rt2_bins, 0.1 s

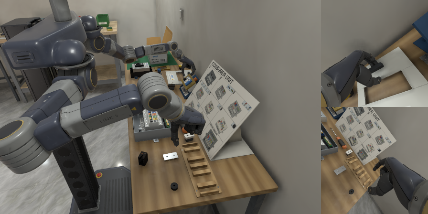R 399 -404 225, 0 0 -100, 91 42 0, 38, tips 11 9 124, 20 79 124, 6 46 63, -11 43 56, -22 42 51. L 660 441 26, 1 0 -100, -100 5 -1, 40, tips 14 -17 125, 24 -71 126, 7 -72 125, -10 -42 57, -22 -40 52. Base. Camera 257 -858 656, 12 82 -56, 98 -17 -4

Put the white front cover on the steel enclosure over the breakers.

0 128 128 128 128 128 128 154 128 128 128 128 128 128 128 128 128 128 128 128 128 128 128 128 128 131 128 128 128 148 128 128 128 128 128 128 128 128 128 128 128 129 128 128 129 128 128 128
